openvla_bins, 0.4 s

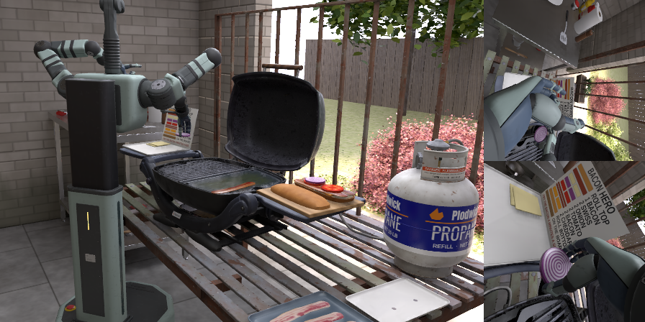R -296 -139 2286, -3 97 24, 15 -23 96, 69, tips 13 -2 104, 18 79 105, 3 80 105, -11 74 102. L -520 -450 2289, 90 -9 42, 29 -60 -74, 39, tips 12 -4 104, 13 -74 105, 6 -37 62, -8 -34 55. Base. Camera 772, 2 -97 -24

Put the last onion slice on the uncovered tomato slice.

128 128 128 128 128 128 172 128 128 128 128 128 128 128 128 128 128 128 128 128 128 128 128 128 128 124 128 128 128 128 128 128 128 128 128 128 128 128 120 101 117
